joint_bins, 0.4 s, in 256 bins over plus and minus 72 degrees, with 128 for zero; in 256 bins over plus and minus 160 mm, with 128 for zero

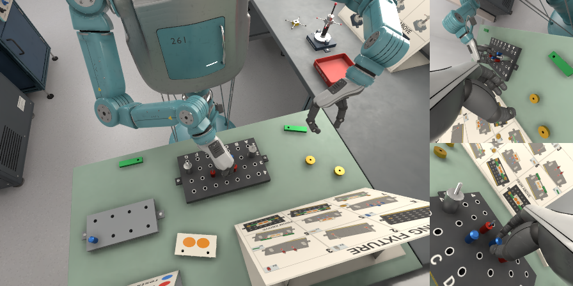R joints 37 12 -53 106 9 -82 37, 470 -4 43, 3 1 -100, 94 35 3, 6, tips 15 32 124, 16 61 125, 7 45 63. L joints 54 69 -47 109 98 -66 -78, 470 297 161, 42 6 -91, 15 98 13, 38, tips 15 -20 125, 23 -74 125, 6 -73 125. Torso joints 306. Base. Camera 759 -77 719, -50 9 -86, 25 97 -4

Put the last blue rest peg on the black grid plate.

131 128 129 132 130 122 128 33 128 125 128 128 131 128 128 127 133 128 128 128 128 128 128 128 102 128 128 128 128 128 128 128 128 128 128 128 128 128
